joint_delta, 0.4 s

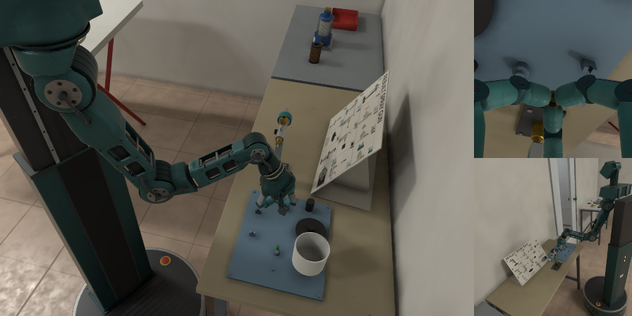R joints -57 15 98 -14 -78 -140, 324 378 872, -13 16 -98, -94 -33 7, 6, tips 0 -11 136, 10 6 136, -10 6 136. Torso joints 718. Base. Camera 718 -205 1735, -49 52 -70, 71 70 2

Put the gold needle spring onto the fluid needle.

R591471508782573625494t500503498i496498497m504497497 B500500500
